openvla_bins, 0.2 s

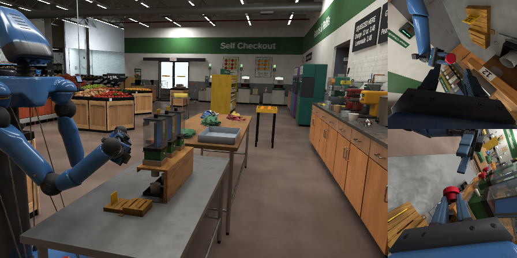R -333 146 1430, 5 33 94, 47 -84 27, 22. L -374 108 1552, 29 41 -87, 66 57 49, 56. Base. Camera 634, 3 -98 -18

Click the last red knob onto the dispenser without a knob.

123 121 150 143 123 143 1 128 128 128 128 128 128 151 128 128 128
